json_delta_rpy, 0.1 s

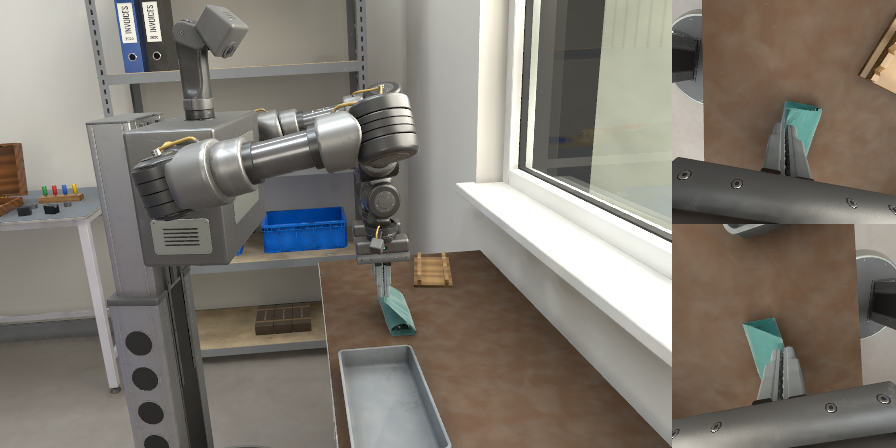R 429 -54 95, 1 0 -100, -99 -13 -1, 2. L 415 85 90, 1 0 -100, 99 13 1, 2. Base. Camera 447 -1153 581, -10 95 -29, 99 9 -5

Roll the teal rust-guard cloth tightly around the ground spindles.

{"right": {"position": {"x": -6.8, "y": -0.8, "z": -14.8}, "grip": 0.00}, "left": {"position": {"x": -6.3, "y": -0.8, "z": -13.1}, "grip": 0.00}}
